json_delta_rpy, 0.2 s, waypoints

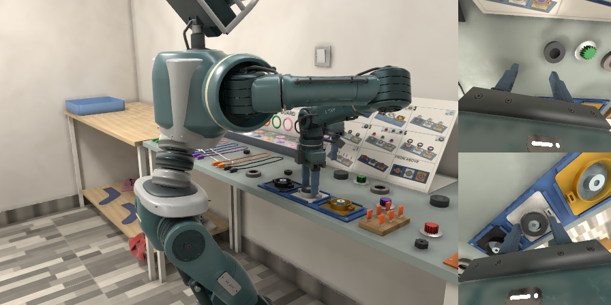R 318 -122 37, 1 0 -100, -24 -97 0, 56. L 490 19 80, 0 1 -100, 1 -100 -1, 63. Base. Camera -372 -1037 456, 41 87 -26, 90 -43 -3

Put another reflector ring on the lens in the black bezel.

{"right": {"position": {"x": 0.9, "y": 0.4, "z": 0.0}, "grip": 0.57}, "left": {"position": {"x": 1.4, "y": -0.5, "z": -1.0}, "rotation": {"roll": -0.1, "pitch": 0.1, "yaw": 0.0}}, "base": {"forward": -0.1, "left": 0.2, "turn_left": 0.0}}
